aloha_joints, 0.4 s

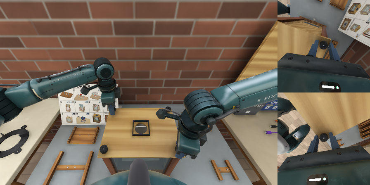R joints 117 40 -122 139 -86 66 -159, 280 -139 320, -1 0 -100, 95 -31 0, 35. L joints 77 33 -77 100 80 -98 161, 459 122 321, 0 0 -100, 99 11 0, 35. Torso joints 492. Base. Head 0 40. Camera 114 0 710, 77 0 -64, 0 -100 0
[1.351, 0.579, -1.348, 1.743, 1.403, -1.705, 2.815, 0.32, 2.033, 0.694, -2.122, 2.434, -1.509, 1.153, -2.774, 0.32, 0.492, 0.000, 0.000, 0.000, 0.001, 0.698]

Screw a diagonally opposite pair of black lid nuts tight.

[1.347, 0.585, -1.343, 1.745, 1.404, -1.699, 2.820, 0.15, 2.033, 0.692, -2.120, 2.433, -1.507, 1.153, -2.773, 0.15, 0.492, 0.000, 0.000, 0.000, 0.003, 0.698]
